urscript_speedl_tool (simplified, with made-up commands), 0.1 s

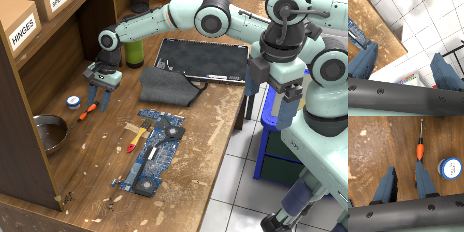R -243 881 953, -29 93 -23, -92 -21 32, 34. L 176 548 589, 0 100 0, 44 0 -90, 94. Camera 925, 0 70 71, 100 1 0

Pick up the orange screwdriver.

right: speedl(in_tool([-0.001, 0.069, 0.005, -0.06, 0.69, 1.15]), a=5)
right: rq_move(163)
left: speedl(in_tool([0.000, 0.000, 0.000, 0.00, 0.00, 0.00]), a=5)
left: rq_move(0)
